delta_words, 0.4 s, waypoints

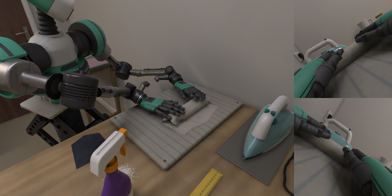R 72 479 598, 51 82 -26, 64 -56 -52, 31, tips 55 104 75, 27 144 96, 5 155 101, -17 148 94, -40 121 88. L 173 475 687, 16 82 -55, -37 56 74, 30, tips 56 -104 75, 26 -143 96, 4 -154 102, -18 -146 96, -41 -124 84. Base. Camera 467, -2 52 85, 100 5 0

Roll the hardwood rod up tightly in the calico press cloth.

R right 38 down 2 near 44 tipleft 1 close 1t500501501i500500500m500498502r499496505l500503497 L right 38 down 5 near 45 tipaway 1 tipleft 1 open 1t500501500i500500500m500500500r500502500l501499498 B500500500
